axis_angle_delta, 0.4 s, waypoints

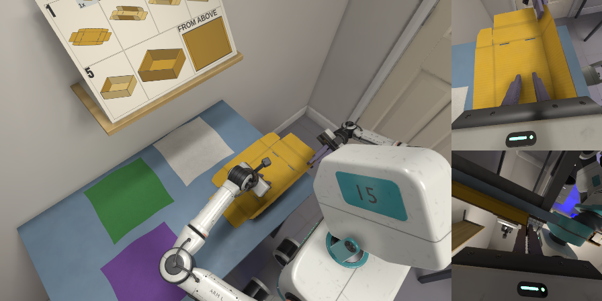R 291 -318 36, 8 100 0, -96 8 -27, 6. L 385 -134 19, -6 -57 -82, -99 10 0, 31. Base. Camera 183 332 969, 36 -41 -84, -73 -69 2

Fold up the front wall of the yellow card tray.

right position: 1.0 -0.2 0.0; rotation: 0.09 1.00 -0.04 14.6; gripper: 0.7
left position: -0.2 0.0 -0.6; rotation: 0.35 0.56 -0.75 0.7; gripper: 3.1
base: -0.1 0.0 0.0
